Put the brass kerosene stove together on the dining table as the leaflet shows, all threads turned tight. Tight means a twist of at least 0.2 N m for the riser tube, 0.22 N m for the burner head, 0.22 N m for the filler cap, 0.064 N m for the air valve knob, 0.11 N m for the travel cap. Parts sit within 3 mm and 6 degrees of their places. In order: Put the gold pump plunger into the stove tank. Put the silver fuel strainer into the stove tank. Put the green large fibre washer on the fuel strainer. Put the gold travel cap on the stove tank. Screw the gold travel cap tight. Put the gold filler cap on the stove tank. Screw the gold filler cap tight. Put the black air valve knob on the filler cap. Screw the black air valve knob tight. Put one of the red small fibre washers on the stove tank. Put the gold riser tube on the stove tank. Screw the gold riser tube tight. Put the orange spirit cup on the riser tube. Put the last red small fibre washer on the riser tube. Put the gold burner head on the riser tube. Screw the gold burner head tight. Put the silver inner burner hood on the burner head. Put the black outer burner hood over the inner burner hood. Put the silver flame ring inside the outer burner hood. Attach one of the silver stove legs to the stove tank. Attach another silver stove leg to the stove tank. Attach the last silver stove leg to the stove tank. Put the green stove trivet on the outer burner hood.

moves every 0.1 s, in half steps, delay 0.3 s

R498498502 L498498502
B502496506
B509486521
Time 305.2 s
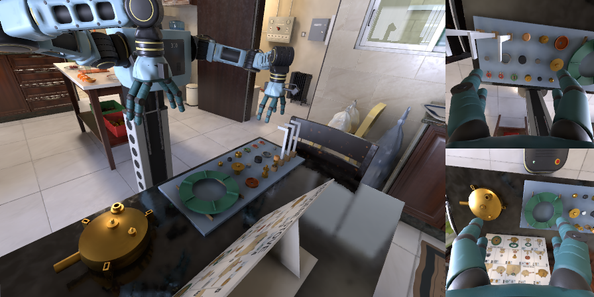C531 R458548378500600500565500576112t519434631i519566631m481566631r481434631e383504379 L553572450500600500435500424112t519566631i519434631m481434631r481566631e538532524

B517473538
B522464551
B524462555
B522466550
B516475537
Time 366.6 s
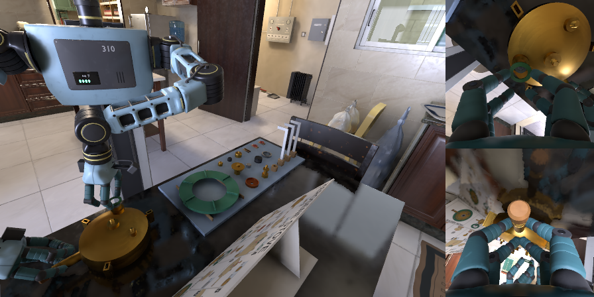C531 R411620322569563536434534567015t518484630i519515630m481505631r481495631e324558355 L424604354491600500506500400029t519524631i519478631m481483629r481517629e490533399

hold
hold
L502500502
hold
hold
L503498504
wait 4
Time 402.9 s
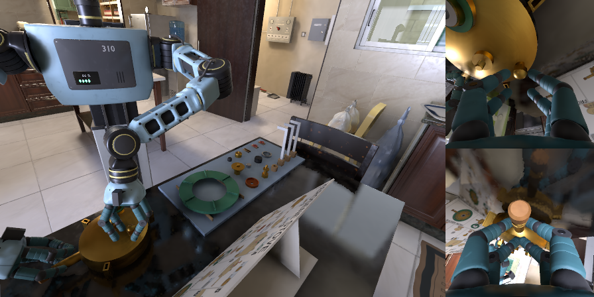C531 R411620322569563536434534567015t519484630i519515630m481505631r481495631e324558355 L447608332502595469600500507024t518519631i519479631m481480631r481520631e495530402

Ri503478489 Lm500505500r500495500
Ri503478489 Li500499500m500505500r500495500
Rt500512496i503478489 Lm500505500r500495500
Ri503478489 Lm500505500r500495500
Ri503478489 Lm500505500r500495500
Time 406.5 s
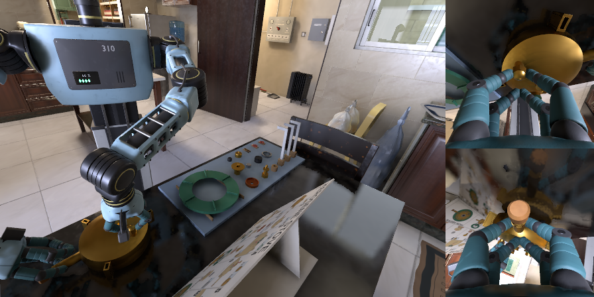C531 R411620322569563536434534567015t519483630i519514630m481505631r481495631e324558355 L445608340489595529406500466015t519515630i519484630m481495630r481505630e478535394

Ri504479489 L506498503500546500500
Ri504479489 L506498503500546500500
Ri504479489 L506498503500546500500
Ri504479489 L506498503498546500500
Ri504479489 L506498501498546500500
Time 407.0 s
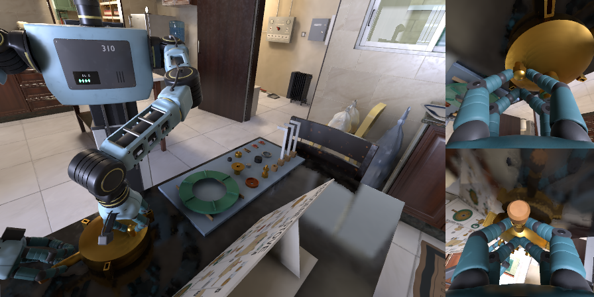C531 R411620322569563536434534567015t518483630i519514630m481505631r481495631e324558355 L447608341500595532400500500015t519515630i519484630m481495630r481505630e474535392

Ri504479489 L506498501500546500500
Ri504479489 L506498501500546500500i501517493
Ri504479490 L506498499500546500500i501517493
Ri504479490 L506498499500546500500i501517493
Ri504479490 L506498499500548500500i501517493
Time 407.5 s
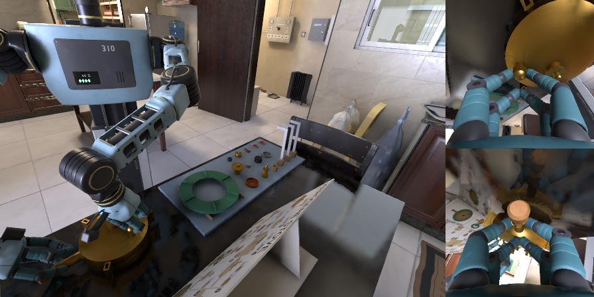C531 R411620322569563536434534567015t518483630i519514630m481505631r481495631e324558355 L448608340510595530406500533015t519515630i519484630m481495630r481505630e473534391

Ri504479490 L506498499498548500500i501517493
Ri504479490 L506498499498546500500i501517492
Ri504479489 L506498499500546500500i502517492
Ri504479489 L506498499500546500500i502517493
Ri504479489 L506498497500546500500i502517493
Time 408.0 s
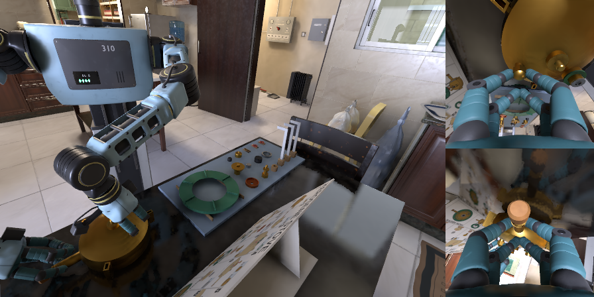C531 R411620322569563536434534567015t518484630i519514630m481505631r481495631e324558355 L449608340520595524423500563015t519515630i519484630m481495630r481505630e472533391

Ri504479490 L504498497500546500500t499488496i502517493
Ri504479490 L504498497500540500500i502517493
Ri504479489 L504498499500530500500i502518492
Ri504479489 L502498502500522500500i502518492
Ri504479489 L502498502500518500500i502518492
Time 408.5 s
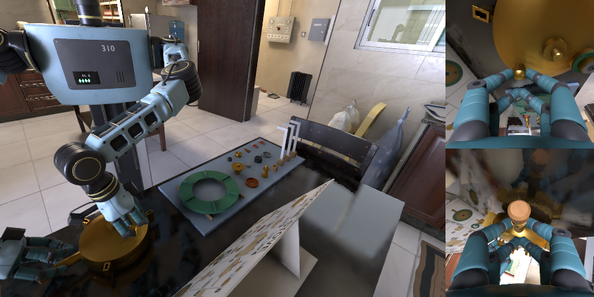C531 R411620322569563536434534567015t518484630i519514630m481505631r481495631e324558355 L450608339527595516448500585015t520515630i519484630m481495630r481505630e474531391

Ri504479489 L502498502500516500500i502518492
Ri504479489 L502498500500516500500i502518492
Ri504479489 L500498502500500500500i503518492
Ri504479489 L501498504i503518492
Ri504479489 Li503518492
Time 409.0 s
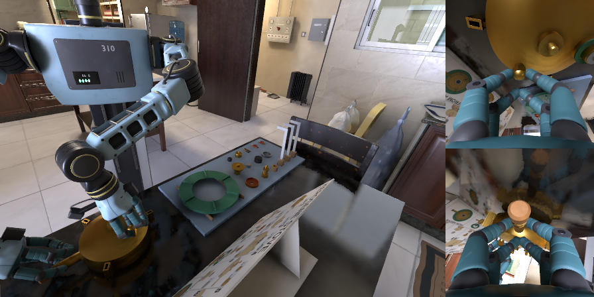C531 R411620322569563536434534567015t518484630i519514630m481505631r481495631e324558355 L450608338529595512462500592015t520515631i519483630m481495630r481505630e475530391

Ri504479489 Li503518492
Ri504479489 Li503518492
Ri504479489 Lt499489496i503517492r500484491
Ri504479489 Lt499495498i501509497m500508496r500492496
Ri504479489 Lt500501500i500499500m500499500r500501500
Ri504479489 Lt500503500i500498500m500498500r500502500
Ri504479489 Lt500504500i500496500m500496500r500504500
Ri504479489 Lt500508500i500492500m500486500r500514500
Ri504479489 Li500492500m500486500
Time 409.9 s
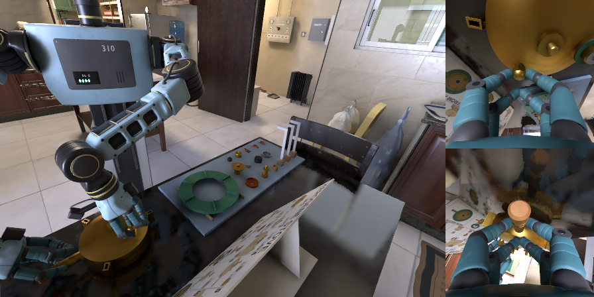C531 R411620322569563536434534567015t518484630i519514630m481505631r481495631e324558355 L450608338529595513460500592017t519516631i519482631m481494631r481506630e475530391

Ri504479489 Lt499503500i500497500r500511500
Ri504479490 Li500502500m500494500r500506500
Ri504479490
Ri504479489
Ri504479489
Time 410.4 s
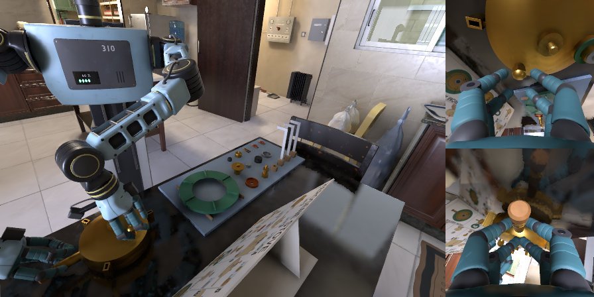C531 R411620322569563536434534567015t518484630i519514630m481505631r481495631e324558355 L450608338529595513461500592033t519524631i519474631m481480631r481519630e475530391

Ri504479490
Ri504479490
Ri504479490
Ri504479490 L500496502
Ri504479490 L502486502
Ri504479490 L505470507498498500500t500504500i500495500m500495500r500505500
Ri504479490 L522454525496490501500
Ri504479490 L545446546492476499500
Ri504479490 L573452575486454498500
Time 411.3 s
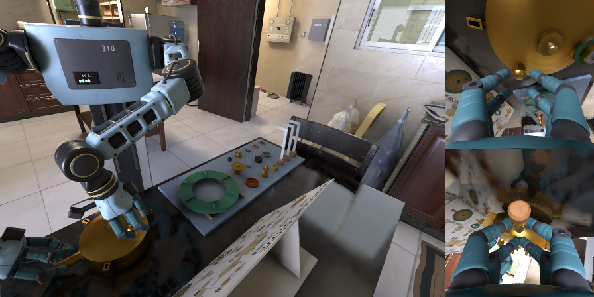C531 R411620322569563536434534567015t518484630i519514630m481505631r481495631e324558355 L450608338529595513461500592029t518523631i519478631m481478631r481522631e475530391

Ri504479490 L592466598479434497500
Ri504479490 L598480612477418497500
Ri504479490 L597492614475410497500
Ri504479490 L590498611476408499500
Ri504479490 L583502606478408499500
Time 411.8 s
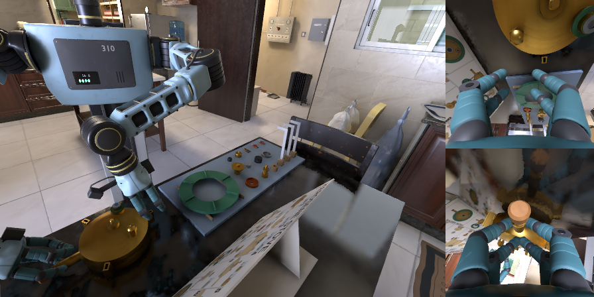C531 R411620322569563536434534567015t518484630i519514630m481505631r481495631e324558355 L460599348527596510442508581038t518527631i519473631m481473631r481527631e492523399

Ri504479490 L577506602478406499500
Ri504479490 L573508601480406499500
Ri504479490 L570508599480406499500
Ri504479490 L568508600482406501500
Ri504479490 L564508598482406501500
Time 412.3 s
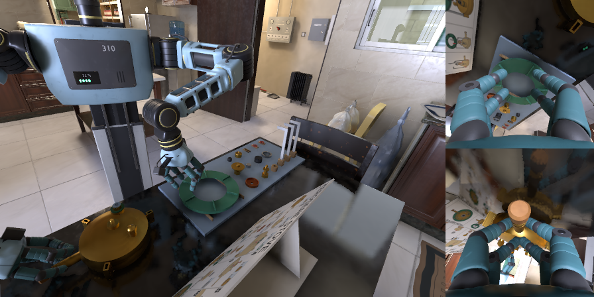C531 R411620322569563536434534567015t518484630i519514630m481505631r481495631e324558355 L479598371521597508405519526038t518527631i519473631m481473631r481527631e513521422

Ri504479490 L562510598484406502500
Ri504479490 L560510599484406500500
Ri504479490 L558508599486406502500
Ri504479490 L554508599486406502500
Ri504479490 L553508602488406502500
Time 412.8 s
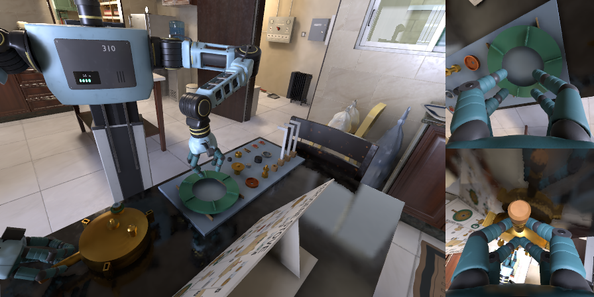C531 R411620322569563536434534567015t518484630i519514630m481505631r481495631e324558355 L493600391516599506411517458038t518527631i519473631m481473631r481527631e522523450

Ri504479490 L553510602488406502500
Ri504479490 L553510606488406504500e444502631
Ri504479490 L551512608490406503500e433508626
Ri504479490 L552514614491406505500e422504620
Ri504479490 L551518618493406505500e414504609
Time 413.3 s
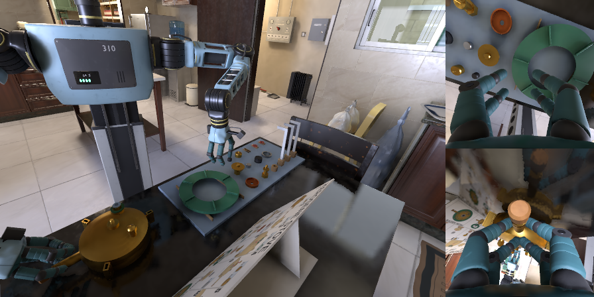C531 R411620322569563536434534567015t518484630i519514630m481505631r481495631e324558355 L505602412510599504459508409038t518527631i519473631m481473631r481527631e518524480

Ri504479490 L552522626495408505500e409500598
Ri504479490 L555528632495408505500e407502584
Ri504479490 L553536634497414505500
Ri504479490 L545550619497430505500
Ri504479490 L534558596499450504500
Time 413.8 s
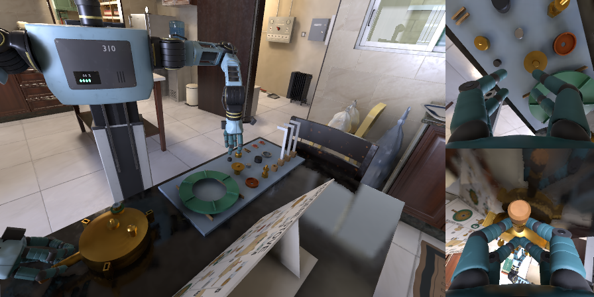C531 R411620322569563536434534567015t518484630i519514630m481505631r481495631e324558355 L516605436504600502527501404038t518527631i519473631m481473631r481527631e501524506

Ri504479490 L520554560500472502500e489508506
Ri504479490 L510544531e500510500
Ri504479490 L504526512
Ri504479490
Ri504479490
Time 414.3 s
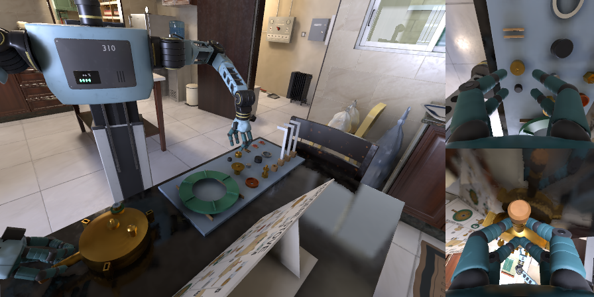C531 R411620322569563536434534567015t519484630i519514630m481505631r481495631e325558355 L525615458499600500568501427038t518527631i519473631m481473631r481527631e488525515

Ri504479490
Ri504479490
Ri504479490
Ri504479490
Ri504479490
Ri504479490 L496500499
Ri504479490
Ri504479490
Ri504479490
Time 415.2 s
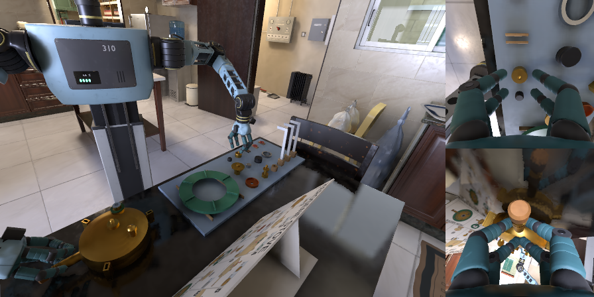C531 R411620322569563536434534567015t519484630i519514630m481505631r481495631e325558355 L525619460500600500569501428038t518527631i519473631m481473631r481527631e489526515

Ri504479490
Ri504479490
Ri504479490
Ri505479490
Ri505479490 L498498502
Ri505479490
Ri505479490
Ri505479490
Ri505479490
Ri505479490
Ri505479490
Ri505479490
Ri505479490 L500508502
Ri505479490 L500518502500500498500
Ri505479490 L500530502
Ri505479490 L498538502
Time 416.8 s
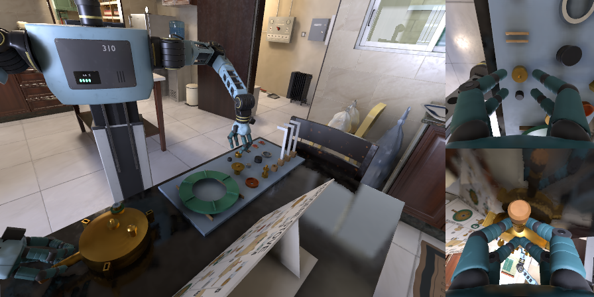C531 R411620322569563536434534567015t519484630i519514630m481505631r481495631e325558355 L525619459500600500569501428038t518527631i519473631m481473631r481527631e489526515

Ri505479490 L498536502
Ri505479490 L498528500e509512493
Ri505479490 L498516500
Ri505479490
Ri505479490 L498502502
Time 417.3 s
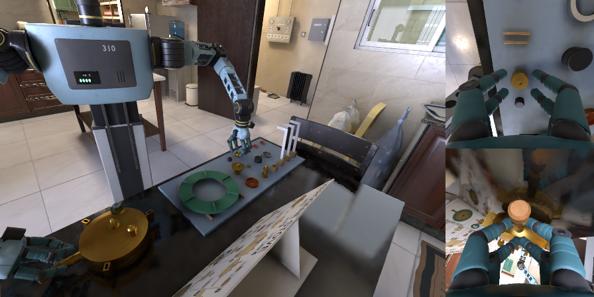C531 R411620322569563536434534567015t519484630i519514630m481505631r481495631e325558355 L525625460500600500569500428038t518527631i519473631m481473631r481527631e491527513

Ri505479490 Lt500494500i500507500m500507500r500494500
Ri505479490 Lt500489500i500511500m500512500r500489500
Ri505479490 Lt500489500i500511500r500489500
Ri505479490 Lt500498499i500504499m500504499r500496499
Ri505479490 Lt500495498i500509497m500509497r500491497
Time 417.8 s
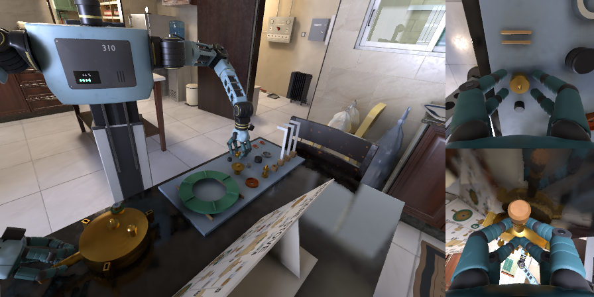C531 R411620322569563536434534567015t519484630i519514630m481505631r481495631e325558355 L525627460500600500569500428036t518526631i519474631m481474631r481526631e492528512

Ri505479490 Lt500499500i500502500m500502500r500499500
Ri505479490 Lt500495500i500506499m500506499r500495499
Ri505479490 Lt500494498i500508497m500509497r500492497
Ri505479490 Lt500494498r500491497
Ri505479490 Lt500494498i500509497m500509497r500491497
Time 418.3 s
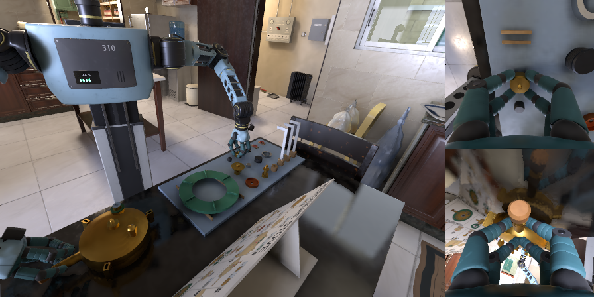C531 R411620322569563536434534567015t519484630i519514630m481505631r481495631e325558355 L525627460500600500569500428014t518516630i519485630m481486630r481515629e492528512

Ri505479490 Li500508498
Ri505479490
Ri505479490
Ri505479490 Li500508497
Ri505479490
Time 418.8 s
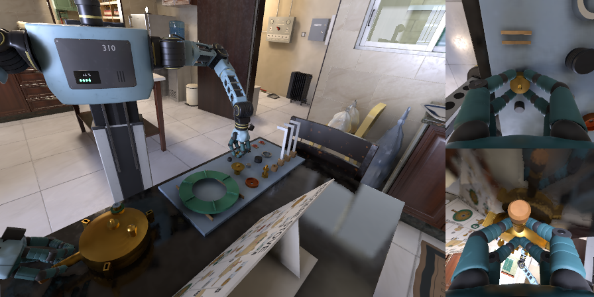C531 R411620322569563536434534567015t519484630i519514630m481505631r481495631e325558355 L525627460500600500569500428010t519513630i519487630m481487630r481513629e492528512

Ri505479490
Ri505479490
Ri505479490 L498492500
Rt499513495i505479490 L498482500
Ri505479490 L495464491
Ri505479490 L488444473498498500500
Rt500513495i505479490 L480434446498496500500
Ri505479490 L468436418500494500500e524502485
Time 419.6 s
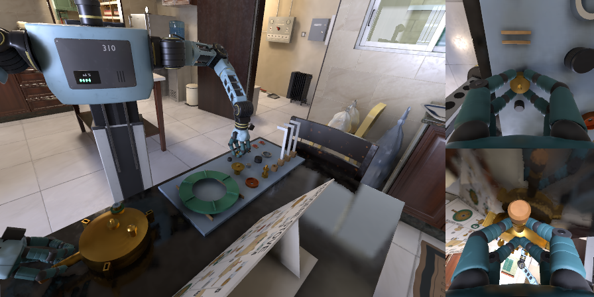C531 R411620322569563536434534567015t518484630i519514630m481505631r481495631e325558355 L525626459500600500569500428010t519513630i519487630m481487630r481513629e492528513

Ri505479490 L457444397500492500500e544514466
Ri505479490 L450452386500490500500e560516449
Ri505479490 L445458382500488500500e572512433
Ri505479490 L441464383500486500500e581500416
Ri505479490 L437468384500486500500e585488401
